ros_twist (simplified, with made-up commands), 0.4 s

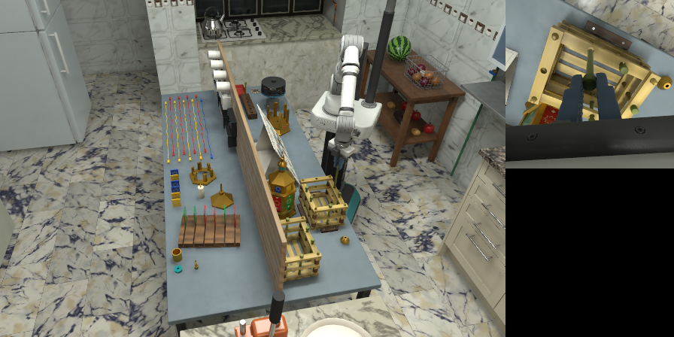R 595 160 250, -3 1 -100, 40 92 -1, 13. Base. Camera 1992 410 1369, -69 -34 -64, -44 90 0

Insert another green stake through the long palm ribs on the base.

twist: {linear: {x: 0.001, y: 0.000, z: -0.023}, angular: {x: 0.00, y: 0.00, z: 0.00}}
gripper: {position: 0.009}
cmd_vel: {linear: {x: 0.000, y: 0.000}, angular: {z: 0.000}}
